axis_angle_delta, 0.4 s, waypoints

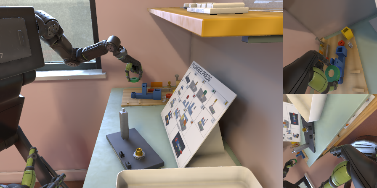R 402 -177 102, -37 91 17, 34 30 -89, 96, tips 15 -12 123, 21 106 124, 4 106 125, -13 107 122, -28 104 102. L 313 524 133, 0 0 -100, -62 -79 0, 28, tips 15 -17 124, 16 -75 125, 7 -45 62, -10 -42 56, -22 -42 51. Base. Camera 859 -511 504, -41 83 -37, 90 43 -3

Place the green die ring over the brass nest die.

right position: 0.0 0.0 0.0
left position: 8.3 -12.0 3.1; rotation: 0.00 -0.01 -1.00 9.4; gripper: 1.3; thumb: 0.2 -2.3 -0.5; index: 0.2 2.2 -0.5; ring: 0.0 0.0 0.0; little: 0.0 0.0 0.0
base: 0.0 0.0 0.0
